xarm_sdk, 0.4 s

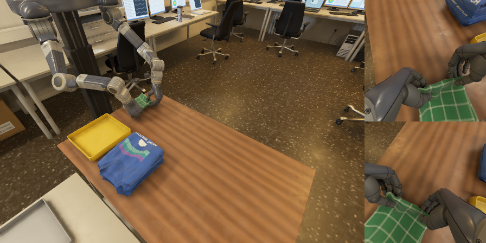R 556 -52 831, -51 38 -77, 84 1 -54, 8, tips 15 36 124, 21 59 125, 4 59 125, -13 59 121, -27 59 109. L 555 44 832, -50 -40 -77, -84 -1 54, 8, tips 15 -35 124, 21 -59 126, 4 -59 125, -13 -59 122, -27 -58 109. Base. Camera 1293 -529 1514, -46 57 -68, 77 64 1
right.set_servo_cartesian([555.7, -51.6, 831.2, -144.8, -19.2, 77.8])
right.set_gripper_position(75)
right.move_thumb(15.3, 35.6, 124.1)
right.move_index(21.2, 58.8, 125.2)
right.move_middle(4.0, 59.3, 125.0)
right.move_ring(-12.6, 59.1, 121.2)
right.move_little(-27.3, 59.1, 109.2)
left.set_servo_cartesian([554.5, 44.0, 831.9, 144.8, -19.3, -76.3])
left.set_gripper_position(73)
left.move_thumb(15.4, -35.4, 124.3)
left.move_index(20.9, -58.7, 125.5)
left.move_middle(3.8, -58.8, 125.0)
left.move_ring(-12.6, -58.5, 121.7)
left.move_little(-26.8, -58.5, 109.2)
base.move(0.0, 0.0, 0.0)

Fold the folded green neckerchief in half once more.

right.set_servo_cartesian([550.6, -51.3, 834.6, -144.8, -19.2, 77.8])
right.set_gripper_position(196)
right.move_thumb(14.7, 28.0, 124.2)
right.move_index(21.0, 65.7, 125.0)
right.move_middle(4.0, 64.9, 124.9)
right.move_ring(-12.6, 66.0, 121.2)
right.move_little(-27.4, 68.1, 109.2)
left.set_servo_cartesian([549.4, 44.5, 835.7, 144.7, -19.3, -76.3])
left.set_gripper_position(185)
left.move_thumb(14.7, -28.1, 124.4)
left.move_index(20.8, -65.1, 125.4)
left.move_middle(3.8, -65.2, 125.0)
left.move_ring(-12.7, -65.5, 121.7)
left.move_little(-27.9, -66.7, 109.2)
